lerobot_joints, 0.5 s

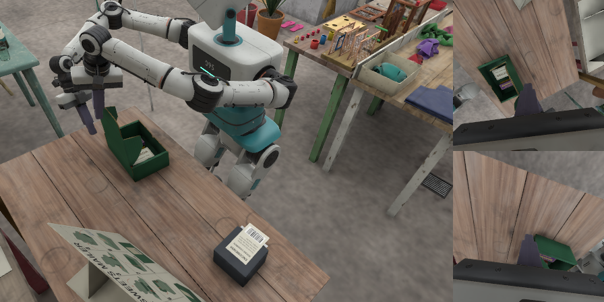R joints 106 48 -118 82 -56 68 -79, 525 -239 882, -1 37 -93, -98 -19 -6, 0. L joints 108 -2 -80 55 -81 95 -46, 533 -74 1076, 12 -18 -98, 95 -26 17, 0. Torso joints 311. Base. Camera 774 745 1722, -50 -50 -71, -75 66 6
{"right_j1.pos": 106.0, "right_j2.pos": 48.3, "right_j3.pos": -117.5, "right_j4.pos": 81.5, "right_j5.pos": -55.8, "right_j6.pos": 67.8, "right_j7.pos": -78.8, "right_grip.pos": 0, "left_j1.pos": 108.3, "left_j2.pos": -2.1, "left_j3.pos": -80.3, "left_j4.pos": 54.7, "left_j5.pos": -80.6, "left_j6.pos": 95.1, "left_j7.pos": -46.1, "left_grip.pos": 0, "t1.pos": 310.5, "forward.pos": 0.0, "left.pos": 0.0, "turn_left.pos": 0.0}

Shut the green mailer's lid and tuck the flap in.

{"right_j1.pos": 106.2, "right_j2.pos": 48.3, "right_j3.pos": -117.6, "right_j4.pos": 81.7, "right_j5.pos": -55.9, "right_j6.pos": 67.7, "right_j7.pos": -78.6, "right_grip.pos": 0, "left_j1.pos": 108.8, "left_j2.pos": -2.1, "left_j3.pos": -80.2, "left_j4.pos": 57.1, "left_j5.pos": -80.7, "left_j6.pos": 94.8, "left_j7.pos": -44.0, "left_grip.pos": 0, "t1.pos": 310.5, "forward.pos": 0.0, "left.pos": -0.1, "turn_left.pos": 0.0}
